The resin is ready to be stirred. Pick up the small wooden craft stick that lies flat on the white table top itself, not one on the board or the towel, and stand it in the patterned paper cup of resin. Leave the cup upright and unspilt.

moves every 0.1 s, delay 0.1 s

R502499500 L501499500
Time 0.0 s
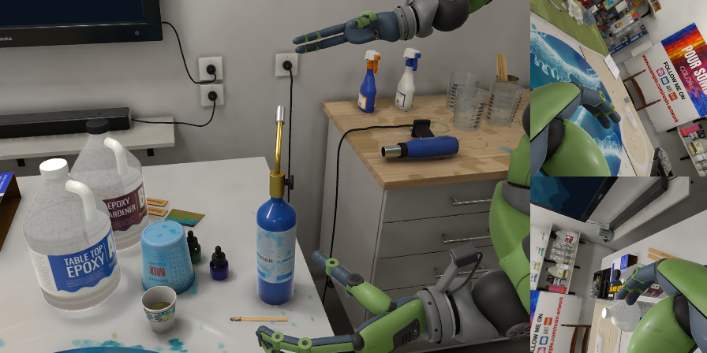C530 R527552472424499435441543568118t515472641i523610644m506610644e661511535 L509605363415503553551482584118t515527641i523390644m506390644e617521346

Li499500500m500502500
Li497500500m499521499
Li495500500m498554481
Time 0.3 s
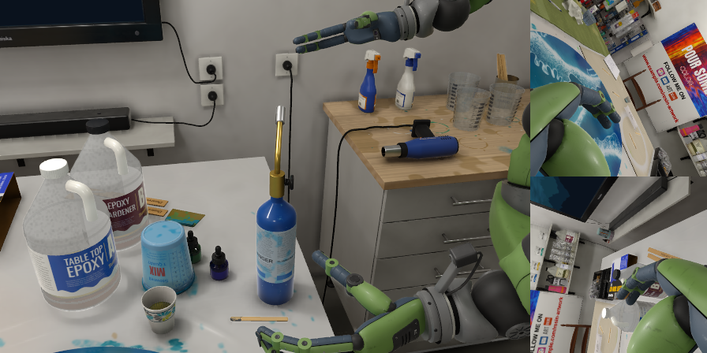C530 R527551472424499435441543568118t515472641i523610644m506610644e661511535 L509605363415503553551482584118t515528641i522390644m506395644e617521346

Li493500500m500568457
Lm502552442
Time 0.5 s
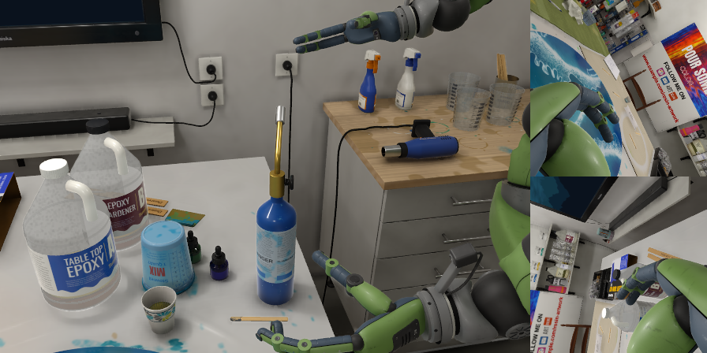C530 R527551472424499435441543568118t515472641i523610644m506610644e661511535 L509605363415503553551482584096t515528641i518390644m504443625e617521346

hold
hold
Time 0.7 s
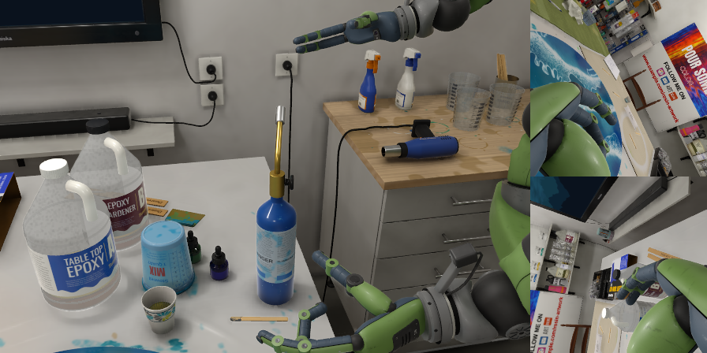C530 R527551472424499435441543568118t515472641i523610644m506610644e661511535 L509605363415503553551482584085t515528641i515390644m506465588e617521346

Lm500501493
Lt500499501i500501500
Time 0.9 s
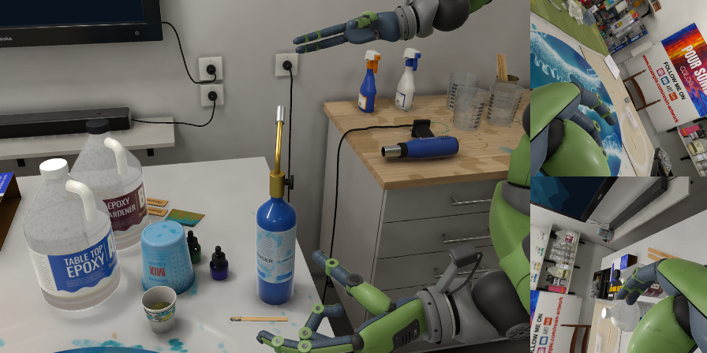C530 R527551472424499435441543568118t515472641i523610644m506610644e661511535 L509605363415503553551482584085t515528641i515390644m507466583e617521346

L501500502499501500500t500494502i500506500
L500503504497503499500t500488502i500512500
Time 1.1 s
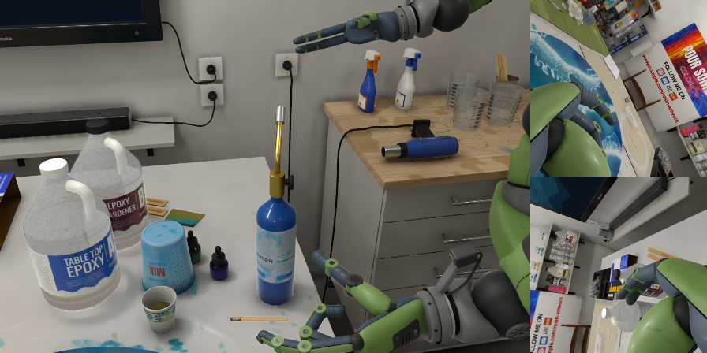C530 R527551472424499435441543568118t515472641i523610644m506610644e661511535 L509605363415503553552482584082t515527641i515391644m507466581e617521346

L495510509494506498500t500488504i500512500
L489518513492510497500t500486501i500512500
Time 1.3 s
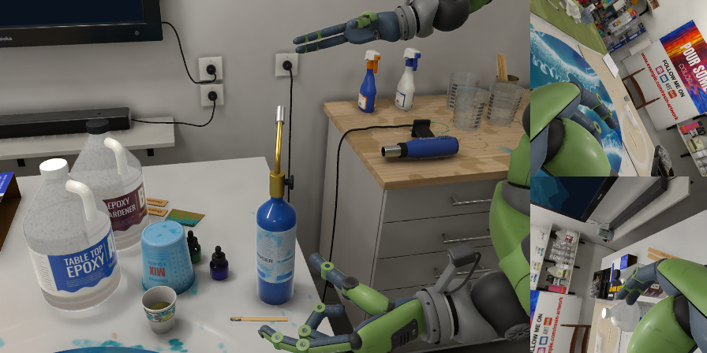C530 R527551472424499435441543568118t515472641i523610644m506610644e661511535 L509607364417506555554484583070t515518643i515401644m507466581e615522346

L483526518489512495500t500485501i500512500
L480531520488513495500t500486500i500512500
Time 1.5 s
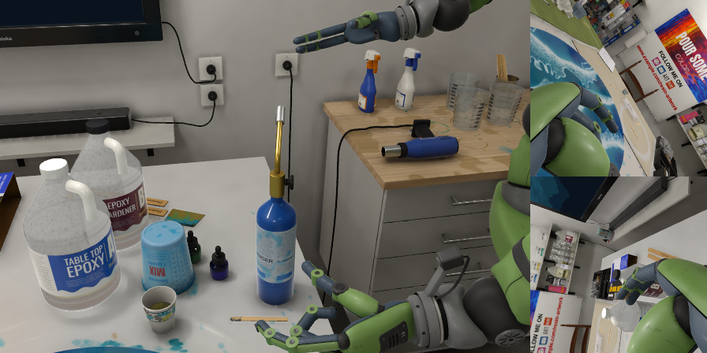C530 R527551472424499435441543568118t515472641i523610644m506610644e661511535 L506612368421512561560488579058t515510646i515407644m507466581e611524346

L479533523487513494500t500491499i500512500
L479534525487512494500t500499498i500512500
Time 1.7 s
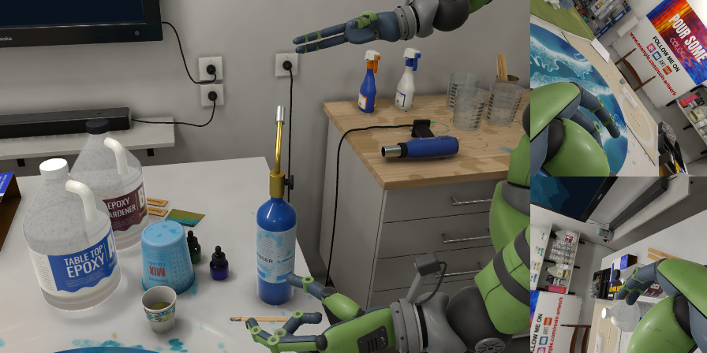C530 R527552472424499435441543568118t515472641i523610644m506610644e661511535 L502619372427519566566492575047t515503647i515415644m507466581e605527346

L481534527486512494500i500512500
L483534529486512495500t500497498i500505500
